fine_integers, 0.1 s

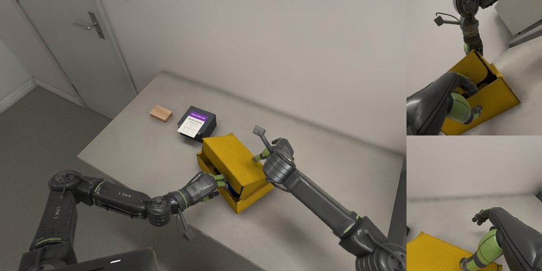R 590 -149 127, 29 47 -83, 79 -61 -7, 83, tips 15 -3 123, 24 94 126, 6 94 125, -10 40 66, -21 39 59. L 441 -26 72, 46 -35 -82, -65 49 -58, 21, tips 15 -30 124, 24 -65 125, 6 -66 126, -10 -40 66, -22 -39 59. Base. Camera 93 -150 874, 55 24 -80, 29 -95 -9
58976,-14931,12697,-24675,-11827,-7004,8266,1460,-347,12286,2388,9400,12559,600,9438,12517,-971,4040,6588,-2104,3943,5946,44134,-2602,7192,-12287,24758,-7835,2101,1510,-2974,12403,2380,-6523,12541,617,-6627,12574,-984,-3994,6569,-2168,-3860,5937,0,0,0

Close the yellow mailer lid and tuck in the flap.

55874,-12546,15082,-25734,-12764,-6174,8048,1455,-109,12381,2385,9416,12557,597,9453,12518,-973,4042,6589,-2168,3969,5941,44143,-2569,7160,-12288,24776,-7820,2075,1450,-2952,12451,2306,-6356,12480,617,-6527,12574,-986,-4014,6587,-2129,-3870,5881,-14,0,-1
